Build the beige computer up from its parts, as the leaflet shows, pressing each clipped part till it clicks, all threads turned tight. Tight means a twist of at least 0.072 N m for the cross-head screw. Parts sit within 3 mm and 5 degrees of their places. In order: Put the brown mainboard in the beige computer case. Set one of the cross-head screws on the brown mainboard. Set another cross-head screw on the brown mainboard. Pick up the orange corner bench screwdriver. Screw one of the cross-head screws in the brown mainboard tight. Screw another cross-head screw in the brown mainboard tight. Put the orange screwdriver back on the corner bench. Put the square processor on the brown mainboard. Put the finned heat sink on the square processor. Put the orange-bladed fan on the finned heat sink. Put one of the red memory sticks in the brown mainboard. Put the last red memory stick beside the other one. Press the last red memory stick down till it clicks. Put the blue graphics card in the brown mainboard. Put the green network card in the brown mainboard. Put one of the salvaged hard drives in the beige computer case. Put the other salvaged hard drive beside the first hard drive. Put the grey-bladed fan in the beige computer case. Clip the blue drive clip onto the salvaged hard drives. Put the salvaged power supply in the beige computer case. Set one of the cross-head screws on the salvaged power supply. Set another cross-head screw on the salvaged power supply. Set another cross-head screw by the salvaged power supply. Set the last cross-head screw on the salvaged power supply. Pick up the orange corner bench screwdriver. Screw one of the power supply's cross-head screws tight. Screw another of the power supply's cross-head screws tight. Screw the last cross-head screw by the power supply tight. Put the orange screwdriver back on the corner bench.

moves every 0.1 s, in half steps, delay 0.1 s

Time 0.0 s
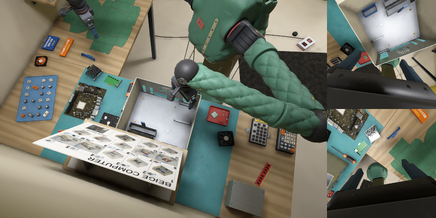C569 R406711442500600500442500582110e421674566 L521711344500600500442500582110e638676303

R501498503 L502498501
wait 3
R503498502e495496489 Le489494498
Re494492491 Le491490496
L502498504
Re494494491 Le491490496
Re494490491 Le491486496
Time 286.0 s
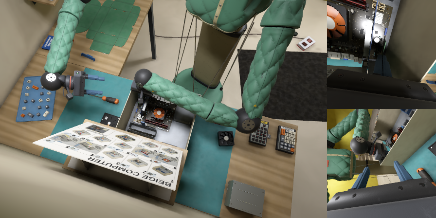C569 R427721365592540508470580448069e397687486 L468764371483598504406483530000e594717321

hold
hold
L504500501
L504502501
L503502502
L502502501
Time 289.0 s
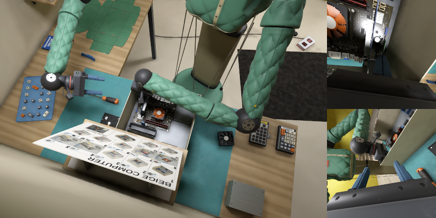C569 R427721365592540508470580449069e397687486 L468764371483599504406483530000e594717321

L504504501
hold
hold
L502498501
L502494501
hold
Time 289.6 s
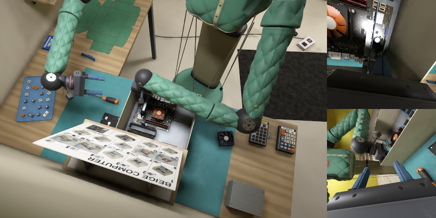C569 R427721365592540508470580448069e397687486 L468764371483598503406483530000e594717321

L500496500
L500500500
L502502501
hold
hold
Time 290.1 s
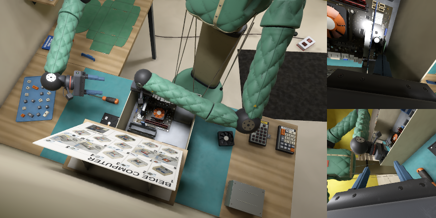C569 R427721365592540508470580448069e397687486 L467764371483599504406483530000e593717321

L503500499
hold
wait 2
L502500501
L503502502
L504504501
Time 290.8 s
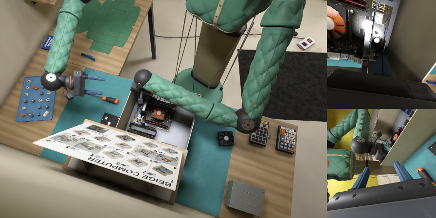C569 R427721365592540508470580448069e397687486 L467765371483599504406483530000e593717321

hold
hold
hold
L492500504503500507500
L486500507505500513500
L489502505504500512500
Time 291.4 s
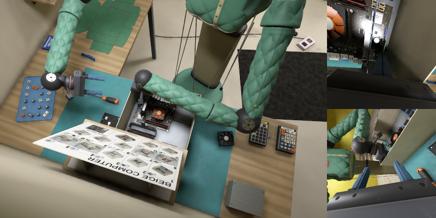C569 R427721365592540508470580448069e397687486 L467765371481598504406481530001e594717322

L495506504
L495508504
L495510504
hold
hold
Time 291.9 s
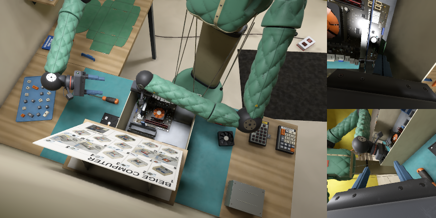C569 R427721365591540508470580448069e397687486 L466765371477597506407477529001e595718322

L501508503
L501504503
hold
hold
L502500504
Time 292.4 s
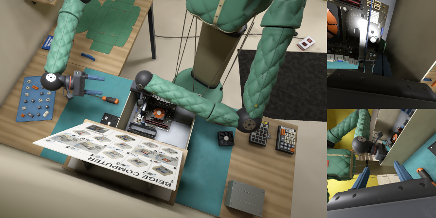C569 R427721365592540508470580449069e397687486 L465765372477597506407476529001e595719322

L502498504
L502496504
L502494504
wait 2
L502492504501500503510
L502492504501500503507
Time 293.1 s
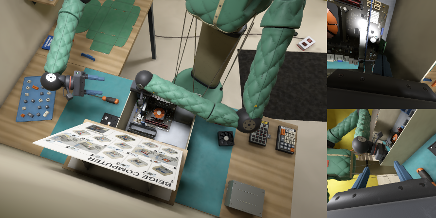C569 R427721365592540508470580448069e397687486 L465765372477597506407477529001e595719322

hold
hold
L503498499500500500500
hold
R494506523498498513500 L504482498
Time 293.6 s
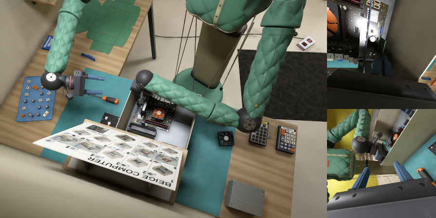C569 R427721365591540508470580448069e397687486 L465764372476597506408476529007e595719322

R477518562493494539500 L507450497
R464526592488492557500e474448577 L495422489495500497500e467464478
R459528603489490563500e477442588 L475406476485500490500e430444472
R457528603489490563500 L456400458478500485500e404432474
R455528598489490563500 L449402451475498483500e397428481
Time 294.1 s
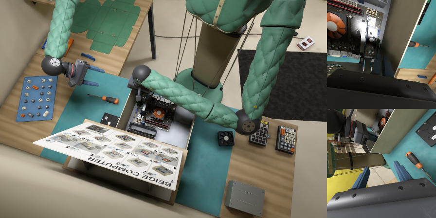C569 R420726382572569509447562442069e393677503 L463751369479598501407480530007e589712318

R454528597489492563500 L443410445477498484500e398426486
R454526597488492564500 L429418440479498488500e402428491
R458522595490492561500 L424458437486500493540e417446502
R461518587491492557500 L416494431492500497540e429466512
R470510566491492545500 L412520426500500500540e435480521
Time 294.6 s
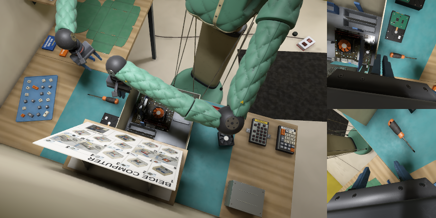C569 R408734407523597504429520433069e393663531 L446731355492598483405497531007e566694315

R483504539495496528500 L411528428501500503540e436486527
R494500520498498513500 L423550438499500502540e440496532
L447582454497500501540e451514537
L465604469496500499538e463526540
L477602480e469530539
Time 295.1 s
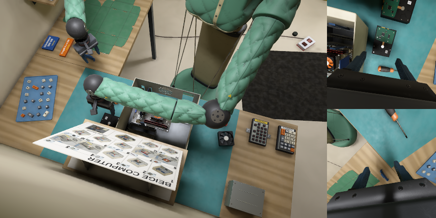C569 R403736417500600500429500429069e395658541 L425743338493598483405499531090e553692320

R503496502 L487582487497500501500
L494550494497500501500
L498522499
L503508499
hold
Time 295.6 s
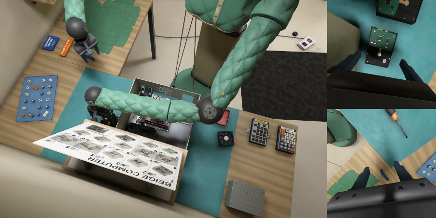C569 R402736417500600500429500429069e395657542 L420761335494598481405500531110e549697326

hold
hold
L504528498
L505556496499502502500
L506570494
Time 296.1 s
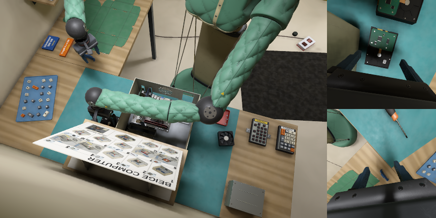C569 R403736417500600500429500429069e395657542 L420763334494598481405500531110e550698327

L506566492e483518525
L503560492
L500544493
L501532496
L502518497
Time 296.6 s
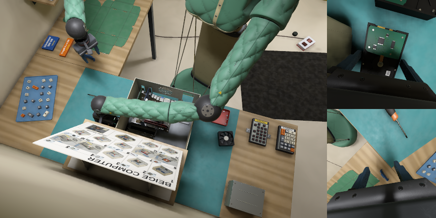C569 R402736417500600500429500429069e395657542 L421781332493598480405500532110e549704331

L504508498
hold
L503496499
L503496499500500500460
L502496501500500500460
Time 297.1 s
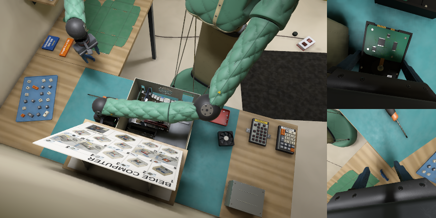C569 R403736417500600500429500429069e395657542 L421784332493598480405500532110e549705332

L502496501500500500460
L502496501500500500490
L503496499500500500490
L503496499500500500490
hold
hold
hold
hold
hold
L503496502
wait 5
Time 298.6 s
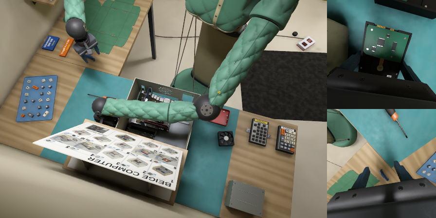C569 R402736417500600500429500429069e395657542 L421784332493598480405500532101e549705332

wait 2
R529484471487486501473 L504468501
R555470443474474499500 L503436502
R570462429468468498500 L506400509e493464478
R569462431466468496500 L509382518e492458476
R568464432465468498500 L509372523e489458478
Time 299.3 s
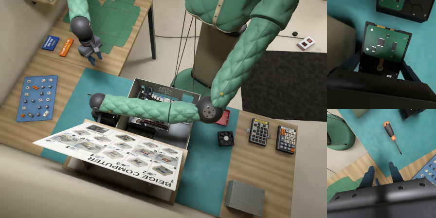C569 R413731406503598483443488419042e395659540 L421770333493598480405500532101e551701328

R567464434467468499500 L510374524500502500500e489460481
R567464434466468501500 L518378527505508503500e502464475
R566462431466468501500 L533384527510516507500e524472468
R569462431464470503500 L562404523520534513500e566490456
R569460431465472505500 L586428522529550517500e602508453
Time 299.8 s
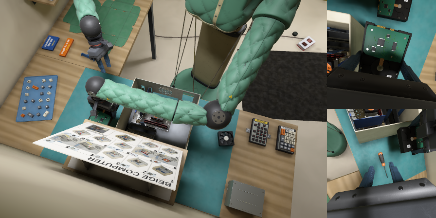C569 R429722388512589456468462413042e394662535 L427740340488598486409495540101e555692319

R570460432464472507500 L600444517536556522500e620518458
R569460433463472509500 L601450518538558523500e618520469
R565462436462474510500 L600452520536558522500e612520477
R563462439463476511500 L599452521535558524500e602518485
R561464442464476510500 L595454521533556522500
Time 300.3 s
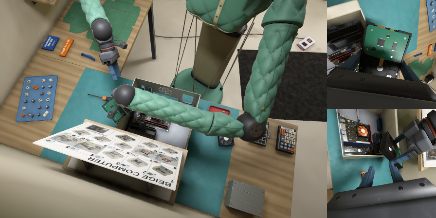C569 R447713370519572433492433426042e394669527 L452727344472592526443462573101e587696308

R555466448470478509500 L586456515531550519500
R539476464479486505500 L561468513523536513500
R523484480486492503500 L535480505513520509500
R512492493 L517490504
L506490502502502501500
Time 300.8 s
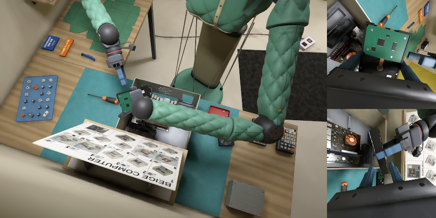C569 R456707360526559423506420441042e394676519 L468720347474581553474442577101e605699307

hold
hold
R510510485 L504496501
R516520470498500499500
R518522466
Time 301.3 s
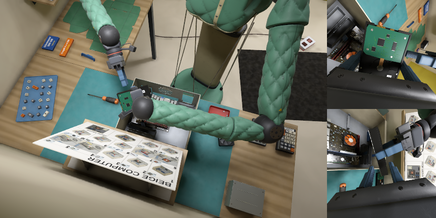C569 R457708358526558423506420441042e394677518 L468720348474581553474442577101e606699307

R512518472497500501500
R512514479
R510510485
R506502492
hold
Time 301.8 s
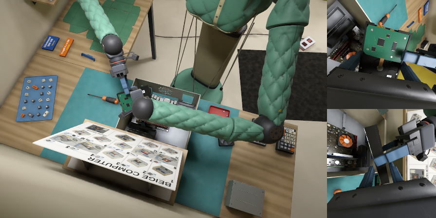C569 R459713352526557422506419442042e396683511 L468720348474581553474442577101e606699307

hold
R504498501500500500460
R504498501500500500460
R504498501500500500460
R504496501500500500474
hold
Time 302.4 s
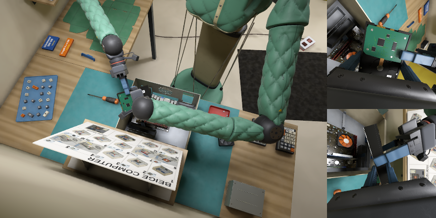C569 R459713351527557422505419442026e396684510 L468720347474581553474442577101e606699307

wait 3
L503498499500500500510
hold
hold
L503496502
L508480491
